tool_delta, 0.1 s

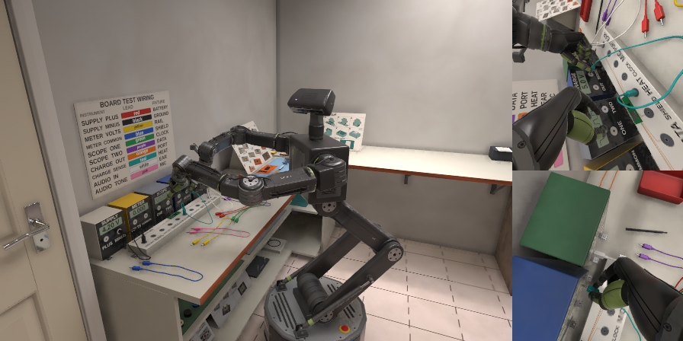R -319 581 1446, -59 72 -35, 36 63 69, 0, tips 17 37 125, 16 58 126, 6 45 63, -10 43 56, -22 42 51. L -380 539 1279, -65 76 4, -21 -12 -97, 12, tips 15 -28 124, 15 -66 125, 6 -44 74, -10 -40 66, -22 -39 59. Base. Camera 665, -1 32 95, 100 2 0

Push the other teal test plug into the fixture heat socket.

R498501499500500500500t504514495i503486495m500500500r500501499l500500500 L500500500t500500500i500500500m500500499r500500499l500500500 B500500500
